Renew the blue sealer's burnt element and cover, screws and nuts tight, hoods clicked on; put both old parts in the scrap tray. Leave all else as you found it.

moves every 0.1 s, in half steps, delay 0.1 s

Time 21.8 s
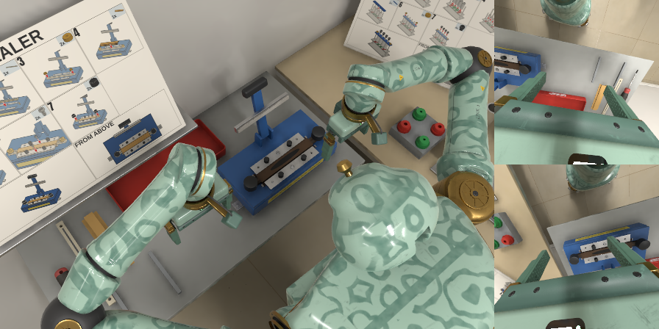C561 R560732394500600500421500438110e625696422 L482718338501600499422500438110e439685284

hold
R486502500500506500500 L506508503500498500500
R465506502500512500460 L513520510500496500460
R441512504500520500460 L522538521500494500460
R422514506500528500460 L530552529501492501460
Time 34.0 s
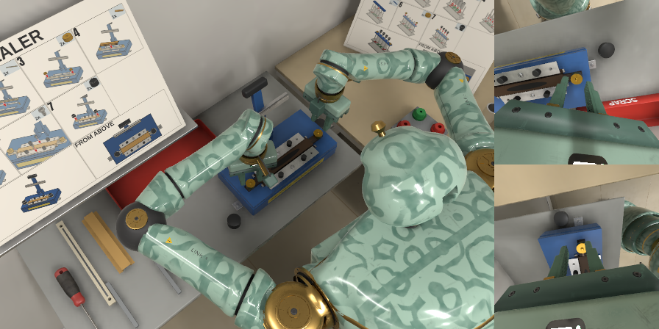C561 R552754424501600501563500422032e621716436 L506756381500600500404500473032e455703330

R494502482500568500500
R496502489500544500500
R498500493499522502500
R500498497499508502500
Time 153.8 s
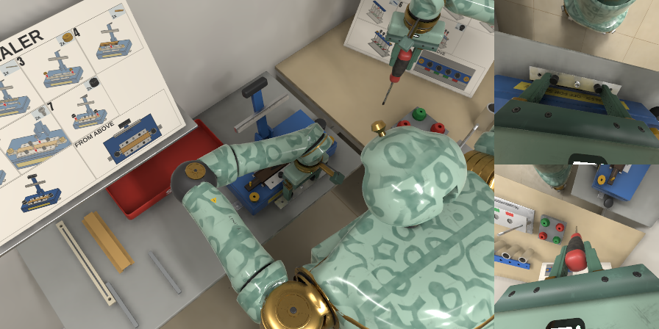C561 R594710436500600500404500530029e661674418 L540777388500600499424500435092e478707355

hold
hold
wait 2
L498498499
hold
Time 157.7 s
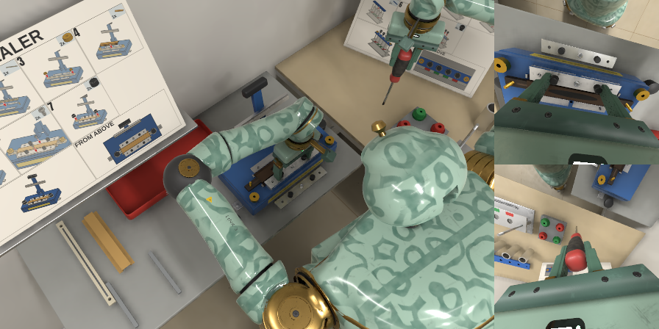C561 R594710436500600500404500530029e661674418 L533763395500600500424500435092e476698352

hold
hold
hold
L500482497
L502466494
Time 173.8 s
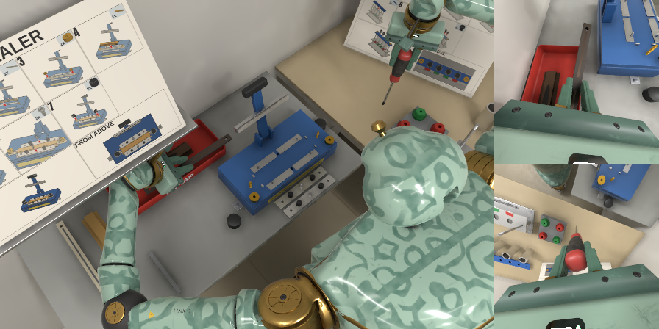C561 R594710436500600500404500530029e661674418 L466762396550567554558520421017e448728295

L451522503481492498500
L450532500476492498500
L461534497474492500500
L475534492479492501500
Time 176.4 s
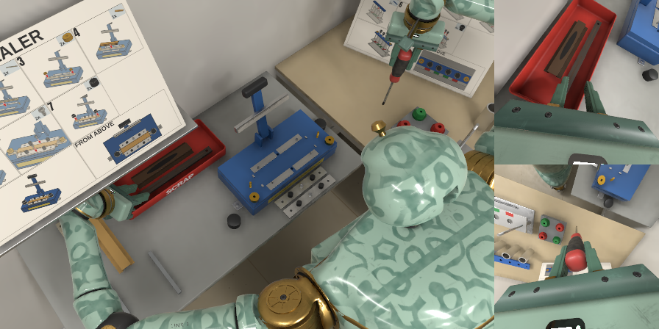C561 R594710436500600500404500530029e661674418 L436766375541573555584494446031e447723283

L442508410489450507500
L442512410484440507500
L442514410479430506500
L447512417476426507500
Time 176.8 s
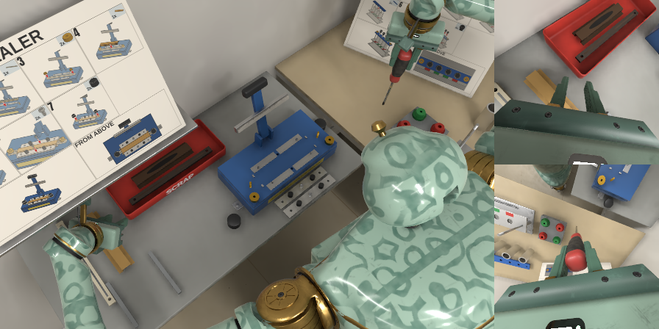C561 R594710436500600500404500530029e661674418 L423768356514580559598495483031e450716263

L453510425475426502500
L454508431477424499500
L455506435483424499500
L461506444490436500500
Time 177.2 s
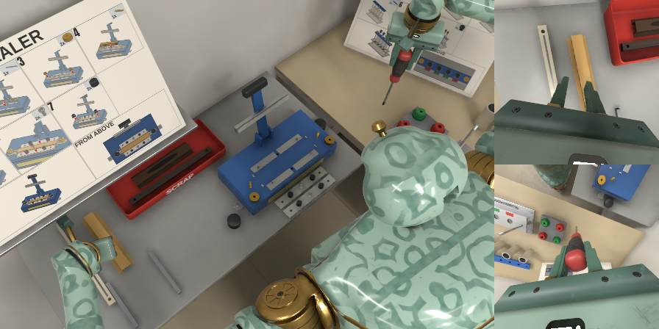C561 R594710436500600500404500530029e661674418 L413770341484588544593498537031e454709254

L470506455494450498500
L482506472497470497500
L490502487499486502500
L497500495499494502500
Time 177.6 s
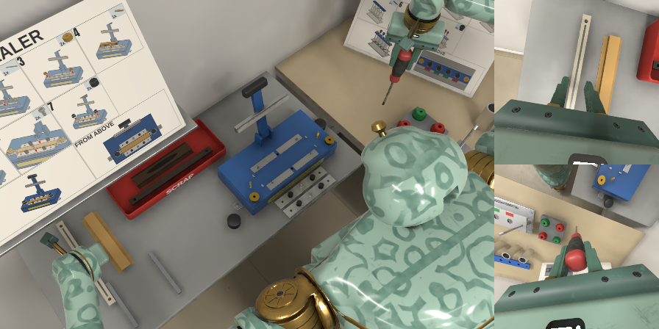C561 R594710436500600500404500530029e661674418 L408771333473590534577499564031e455706251

hold
hold
L498510506
L494520513
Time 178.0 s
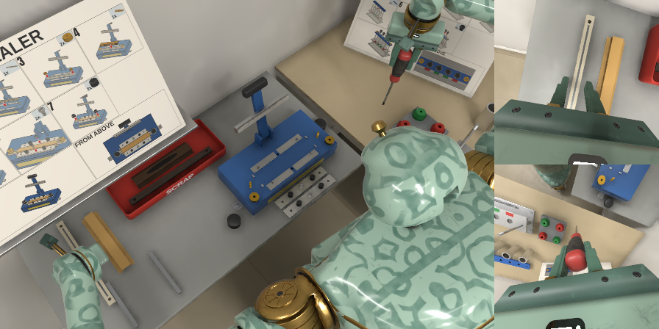C561 R594710436500600500404500530029e661674418 L407771332472590533576500565031e455706251

L493528515
L491528514
L494522508
L497512503
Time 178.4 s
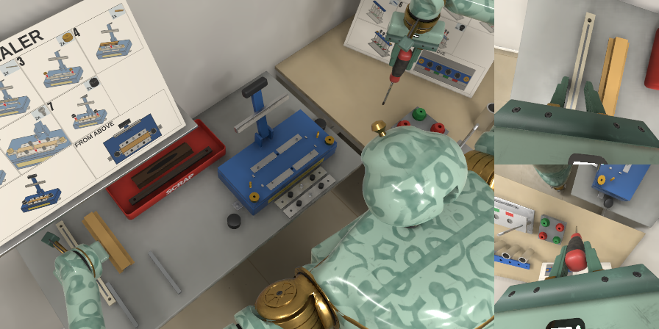C561 R594710436500600500404500530029e661674418 L406777335472590533576500565031e454710255

hold
L500500500
L500500500500500500469
hold
hold
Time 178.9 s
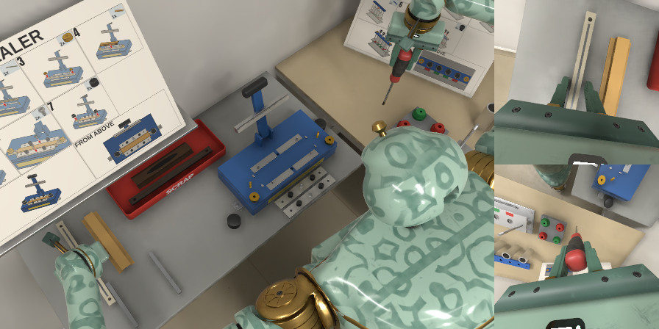C561 R594710436500600500404500530029e661674418 L405778336472590533576500565029e453711255

hold
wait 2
L502486501500502500500
L507470504500508500500
L522460511500520503500
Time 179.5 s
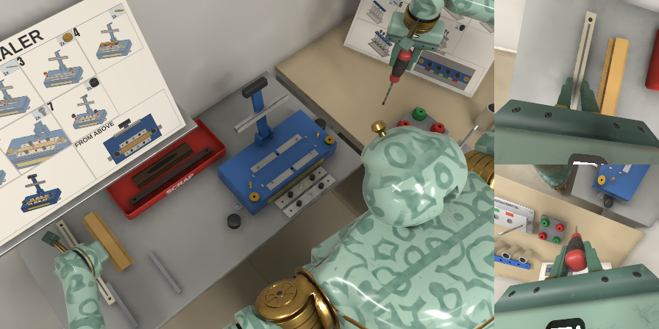C561 R594710436500600500404500530029e661674418 L406776336472590533577500564017e453711255

L542462519500530503500
L565464528497538503500
L583464537497540503500
L595468542496540502500
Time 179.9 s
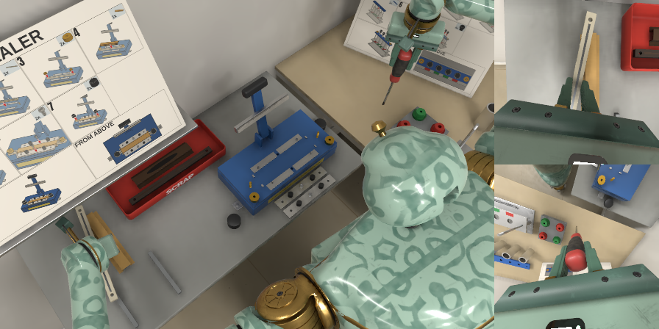C561 R594710436500600500404500530029e661674418 L416769340478590538589502545017e454708253

L601472544496538502500
L602476546496536502500
L604478544497534500500
L604478544496534499500
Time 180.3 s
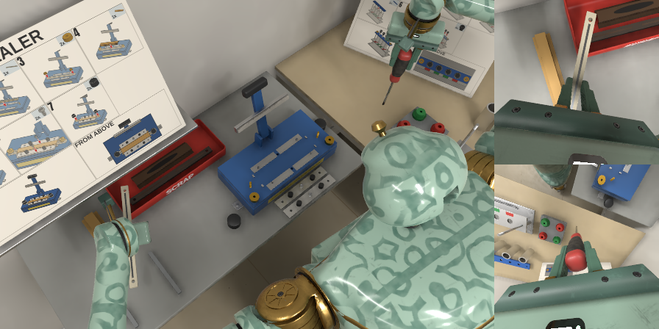C561 R594710436500600500404500530029e661674418 L437763350487591540598505520017e453709255

L604480544496534499500
L604482547496536499500e479524560
L604484547496536499500e478522567
L602482546496536499500e480526577
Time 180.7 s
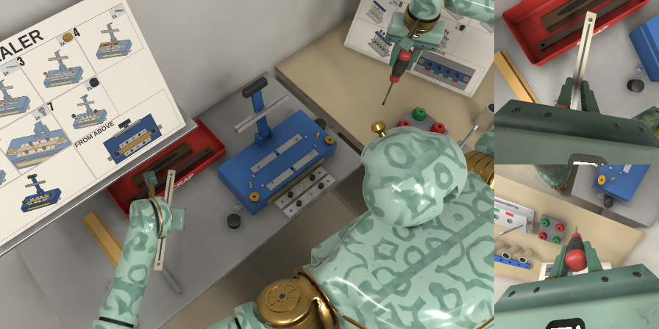C561 R594710436500600500404500530029e661674418 L458759359497592539600505494017e450714265

L602484546496536499500
L603484548498536499500
L603486548498536499500
L601486550498534496500
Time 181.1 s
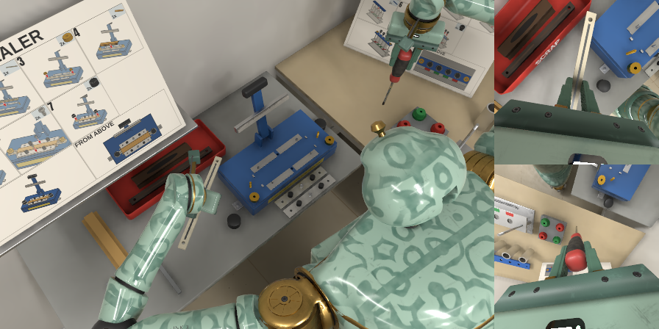C561 R594710436500600501404500530029e661674418 L479756369508593536595504469017e446720282

L599486553498534496500
L598488555500534497500
L598490555501532496500
L596494556502530494500
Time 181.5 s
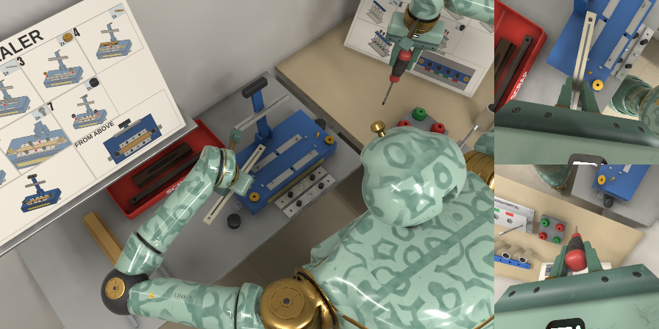C561 R594710436500600500404500530029e661674418 L500754380518593531584502446017e447722305

L595498560504530493500
L590502564505528494500
L583506563506524492500
L567506550506518492500
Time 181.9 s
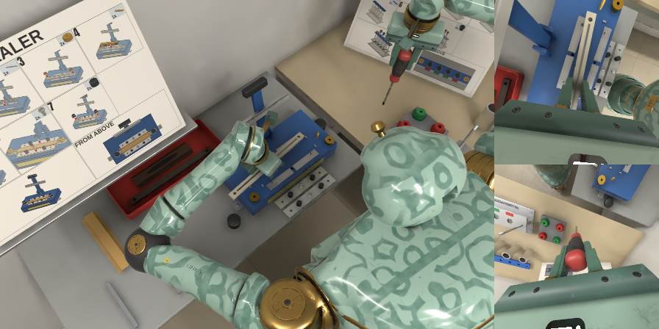C561 R594710436500600500404500530029e661674418 L520754393528592528571500430017e455724326

L548506537505512494500
L526504522503508497500
L512502510501504498500
L503500503
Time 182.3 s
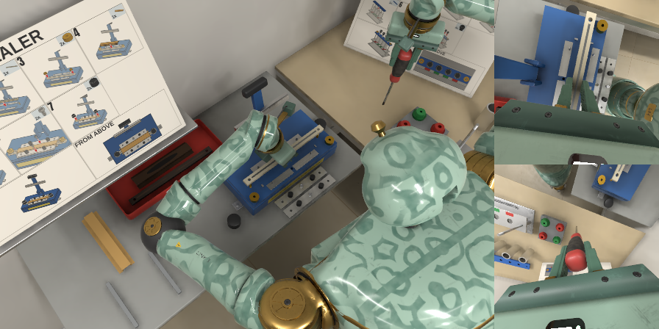C561 R594710436500600500404500530029e661674418 L529755400533590527565499424017e461726336

hold
hold
hold
L501508498
L503518500503498500500
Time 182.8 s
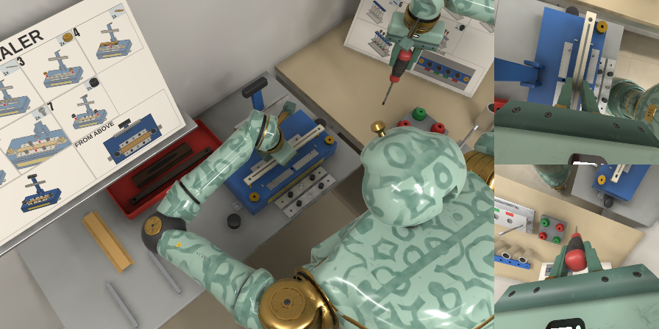C561 R594710436500600500404500530029e661674418 L529756400534590528565499424017e462726336

L503524500
L501524498
L500524497
L498522499
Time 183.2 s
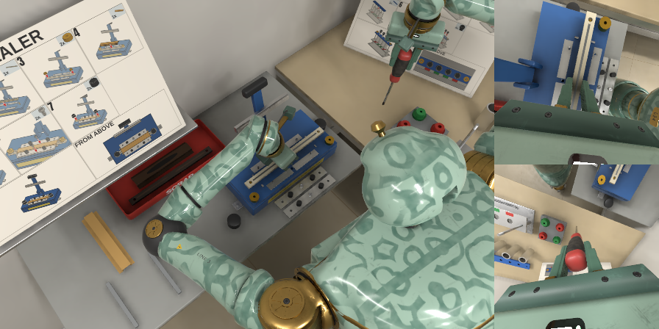C561 R594710436500600500404500530029e661674418 L529760400534590529565500424017e462729335

L500518500
L500510500
L501504498
hold
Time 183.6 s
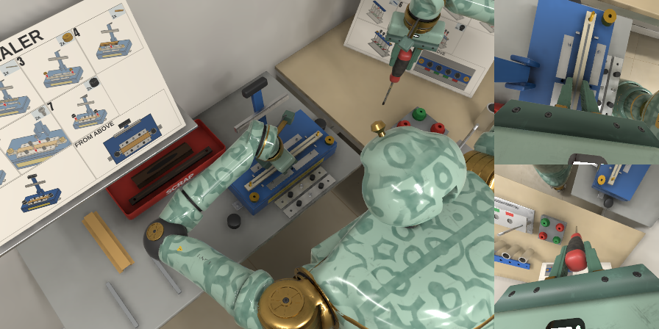C561 R594710436500600500404500530029e661674418 L529764400534590529565500424017e462731334

hold
hold
L500500500500500500510
L500500500500500500507
hold
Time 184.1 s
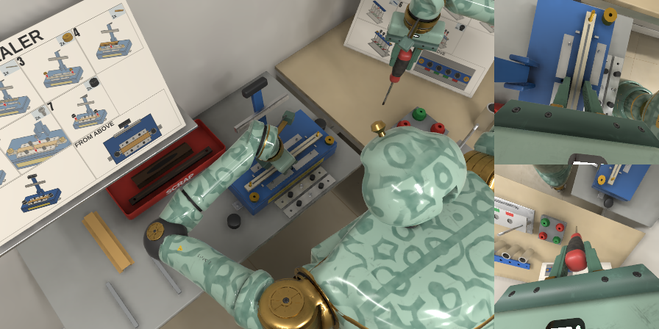C561 R594710436500600500404500530029e661674418 L529764400533590528565500424025e462731334

L500498500
hold
hold
L500494497500498500500
L495482493498496499500
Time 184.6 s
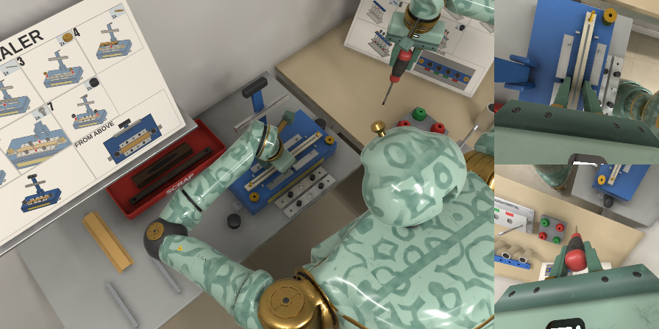C561 R594710436500600500404500530029e661674418 L529764400533590529565500424024e462731334

L495476493491484498500
L499476494484464494500
L510480500477446494511e520496527
L521482507471436491500
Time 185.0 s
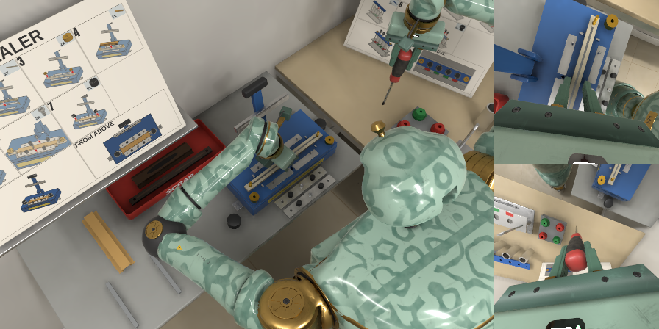C561 R594710436500600500404500530029e661674418 L528760399532591527574494434024e462729335

L531486513471430491500
L537490518472426493500
L540492520473424496500
L543494520473424496500
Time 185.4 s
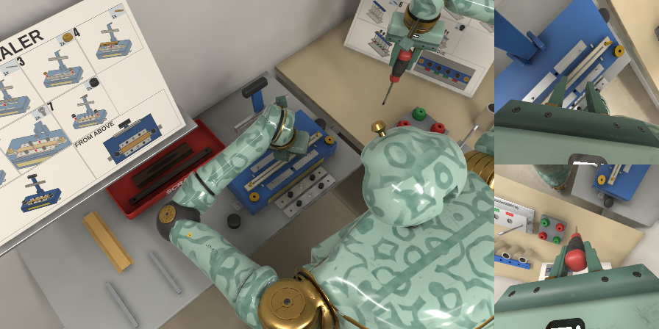C561 R594710436500600500404500530029e661674418 L534757402525594522596480480035e469728344

L543494520475424495500e550480546
L540494520477424497500e545468543
L539492519478424498500e545464540
L537492518482422500500e548466537
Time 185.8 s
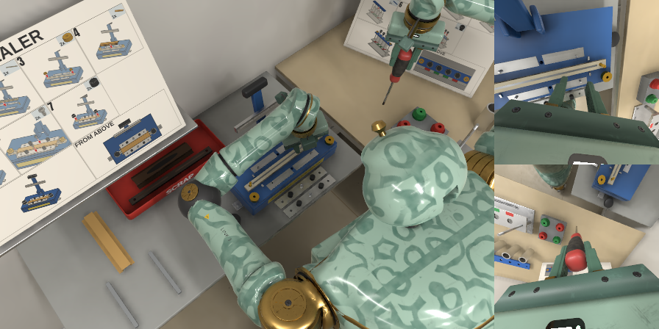C561 R594710436500600500404500530029e661674418 L543756406517597515590479537035e480723354

L537492518483422502500e550472534
L537494518483422502500e554472532
L536498519485422503500e554466529
L536500519485422506500e558470524
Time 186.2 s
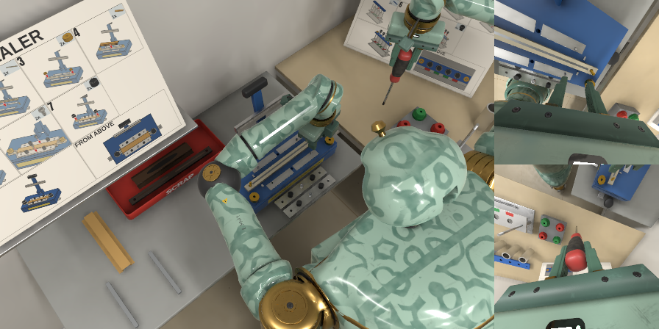C561 R594710436500600500404500530029e661674418 L550755411509599509556488582035e491717362

L532500518488426505500e555472522
L528502516489432507500e551478516
L521504512493446505500
L515502507495468503500
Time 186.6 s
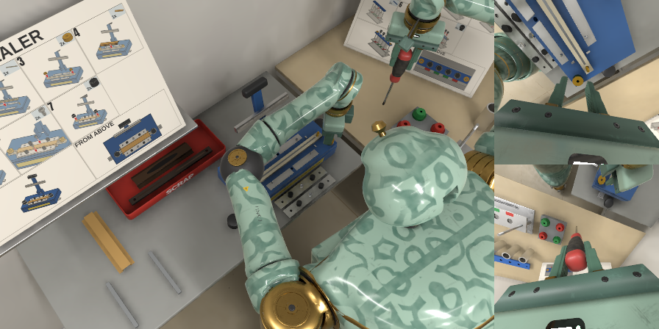C561 R594710436500600500404500530029e661674418 L557756415502600501506499600035e503711366

L506500502499486502500
hold
L500500500
L500500500500500500500
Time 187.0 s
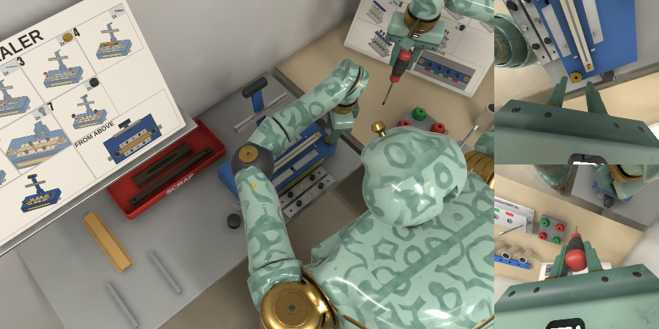C561 R594710436500600500404500530029e661674418 L559756416500600499490501600035e507711367

hold
hold
L500512497
L501528496
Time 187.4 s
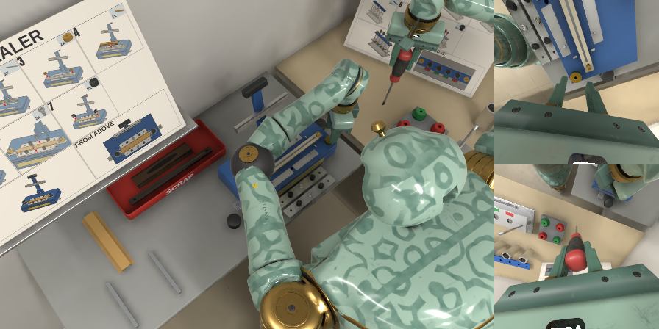C561 R594710436500600500404500530029e661674418 L559756416500600499490501600035e507711367

L500534497
L500532497
L501522498
L501512498501500498500
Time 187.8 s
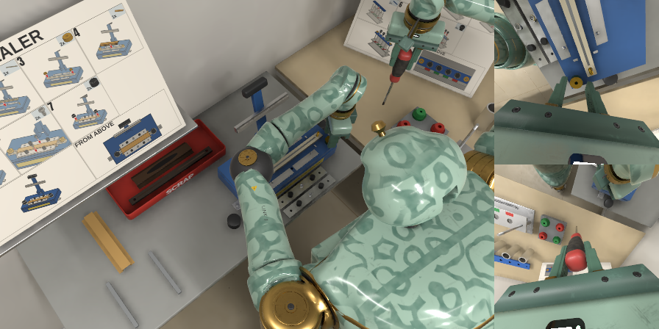C561 R594710436500600500404500530029e661674418 L559762416500600499490501600035e506715367

hold
hold
hold
L501498498500500500465
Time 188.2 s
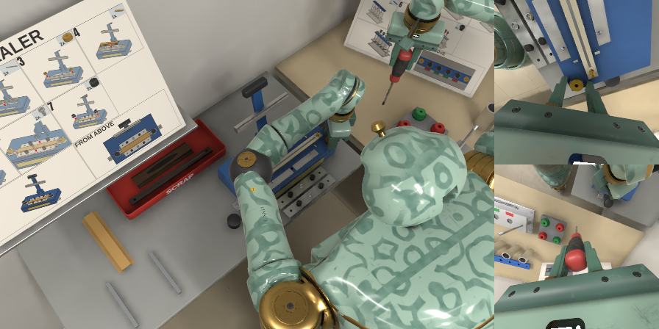C561 R594710436500600500404500530029e661674418 L559764415500600500490500600035e506716367

hold
hold
hold
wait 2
L498482499
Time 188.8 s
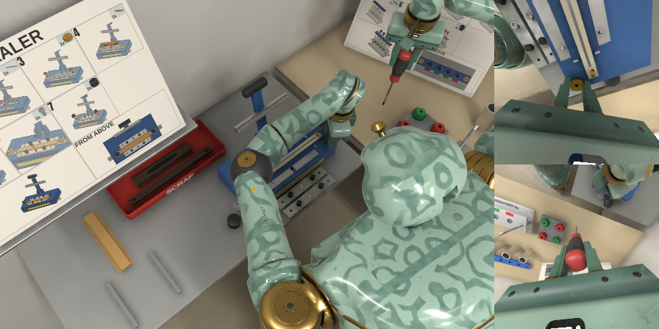C561 R594710436500600500404500530029e661674418 L559764415500600500490500600023e506716367

L497466500
L495462503
L491468505
L480478512
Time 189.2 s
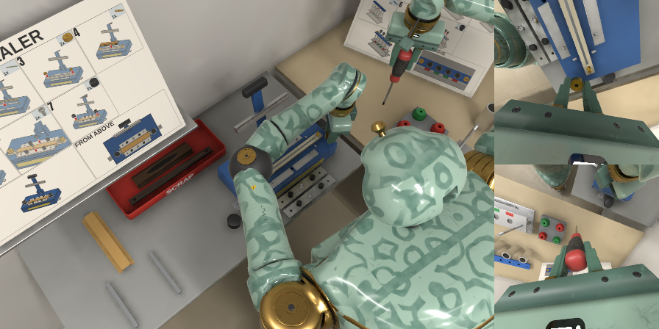C561 R594710436500600500404500530029e661674418 L558758416501600500490500600023e506713367

L470488517
L469496513
L472502508
L483504504
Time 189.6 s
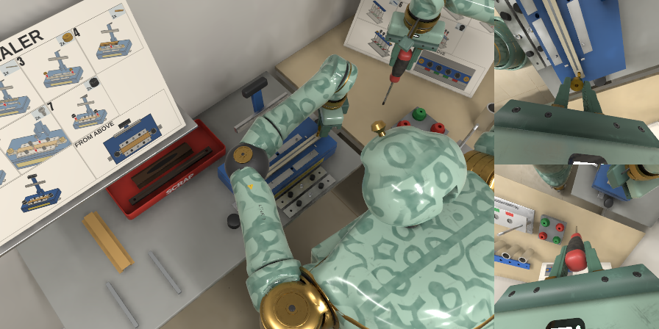C561 R594710436500600500404500530029e661674418 L552756419501600500490501600023e504710367

hold
hold
hold
L500506497
L500514497
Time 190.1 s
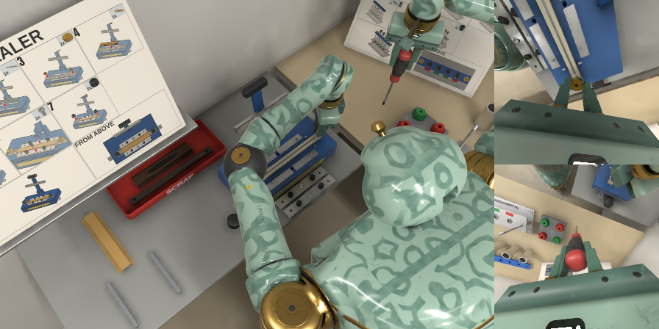C561 R594710436500600500404500530029e661674418 L551757420500600500490500600023e503710366

L501520498
L501518498
L501512498
L500508500502508501500
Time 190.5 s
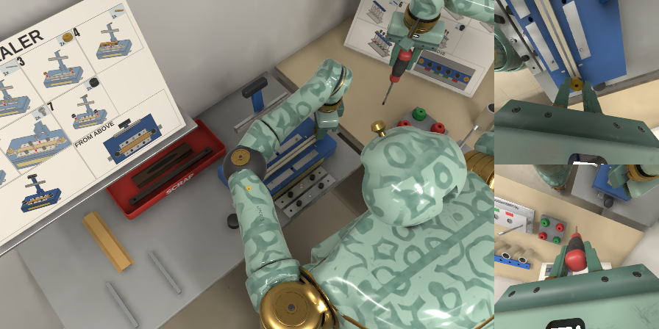C561 R594710436500600500404500530029e661674418 L551760419500600499490501600023e503713366

L500504500502546501500
L498502499500588500500
L498502499500610500500
L498502499500614500500
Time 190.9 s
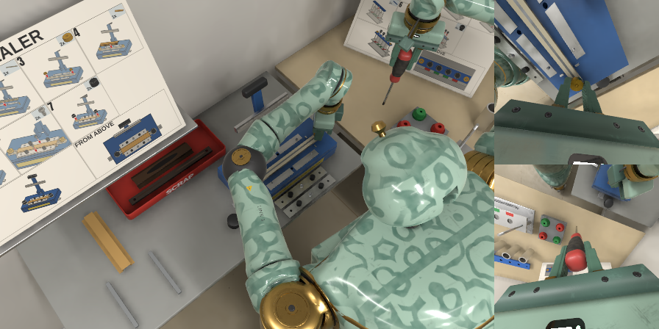C561 R594710436500600500404500530029e661674418 L551761419500600500522500598022e502711366

L498502499502614501500
L498502499502614501500
L500502500502616501500
L500502500502616501500
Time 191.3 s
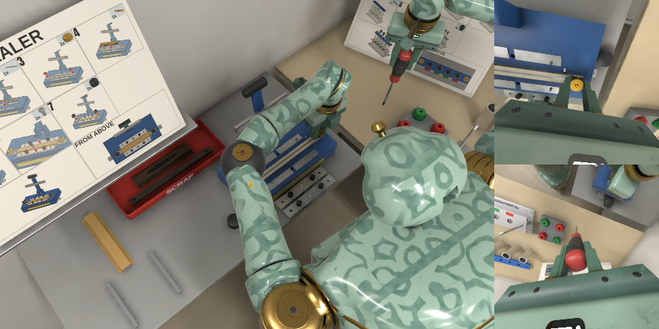C561 R594710436500600500404500530029e661674418 L551761419501600500586499551022e502706366

L500502500502616501500e500490500
L500502500502614501500
L500502500500614500500
L500502500500614500500
